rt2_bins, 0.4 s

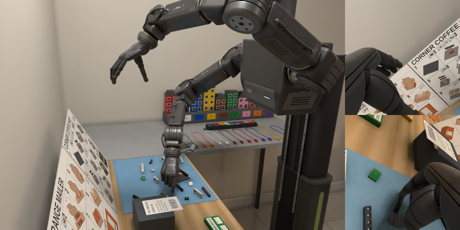R 412 -58 827, 0 0 -100, 38 92 0, 16, tips 13 18 104, 12 58 106, 5 37 54, -8 33 49, -18 34 44. L 569 -22 1250, 0 0 -100, -100 0 0, 81, tips 13 10 103, 18 -89 104, 3 -90 105, -11 -90 102, -24 -88 86. Base. Camera 697 898 1412, -27 -92 -29, -96 27 1

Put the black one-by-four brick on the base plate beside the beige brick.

0 113 75 133 128 127 192 250 128 128 128 128 128 128 128 128 127 128 129 127 128 128 128 128 128 128 128 128 128 0 128 128 128 128 128 128 128 128 128 128 128 128 128 128 128 128 128 128
